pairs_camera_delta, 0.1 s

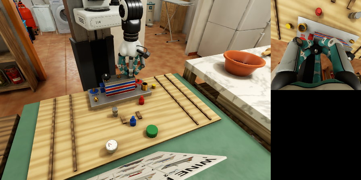R -23 -89 651, -3 78 63, -97 -18 18, 35, tips 0 -26 147, 25 -8 147, 18 17 147, -9 23 147, -24 -5 147. Base. Camera 481, 3 -78 -63

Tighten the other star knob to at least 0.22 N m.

position x=+0 y=-1 z=+0 rotation rx=+0.0 ry=+0.3 rz=+0.3 grip=-1 thumb thumb_x=+0 thumb_y=+0 thumb_z=+0 index index_x=-1 index_y=+1 index_z=-1 middle middle_x=-1 middle_y=+1 middle_z=-1 ring ring_x=-2 ring_y=+0 ring_z=-1 little little_x=-1 little_y=+0 little_z=-1 | base forward=+0 left=+0 turn_left=+0.0
